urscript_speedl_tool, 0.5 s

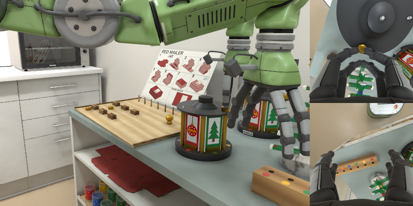R 200 177 466, 0 100 0, -34 0 94, 126, tips 18 -74 147, 18 74 147, -18 74 147, -18 -74 147. L 221 192 733, 0 100 0, 34 0 94, 9, tips 19 13 144, 18 -13 145, -18 -4 145, -18 6 145. Base. Camera 353, 0 25 97, 100 -1 0

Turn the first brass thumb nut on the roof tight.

speedl(in_tool([0.001, 0.000, 0.000, 0.00, 0.00, 0.00]), a=5) # right
rq_move(0) # right
set_thumb([0.000, 0.000, 0.000]) # right
set_index([0.000, 0.000, 0.000]) # right
set_middle([0.000, 0.000, 0.000]) # right
set_ring([0.000, 0.000, 0.000]) # right
speedl(in_tool([0.001, -0.011, 0.001, 0.00, 0.00, 0.65]), a=5) # left
rq_move(255) # left
set_thumb([0.000, 0.000, 0.000]) # left
set_index([0.000, 0.000, 0.000]) # left
set_middle([0.000, 0.000, 0.000]) # left
set_ring([0.000, 0.000, 0.000]) # left
set_base([0.000, 0.000, 0.000])
